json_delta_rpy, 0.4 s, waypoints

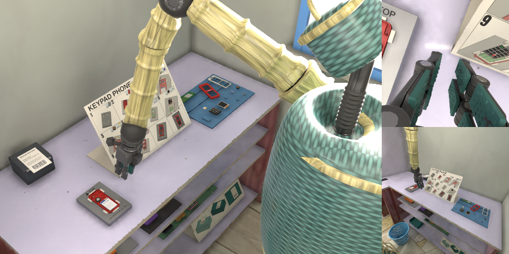R 720 -173 72, 27 -7 -96, -25 -97 0, 22. Camera 111 826 1264, 26 -71 -65, -94 -34 1

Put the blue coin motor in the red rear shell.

{"arm": {"position": {"x": -56.9, "y": -143.8, "z": -2.0}, "rotation": {"roll": 0.9, "pitch": 3.5, "yaw": 5.6}}}
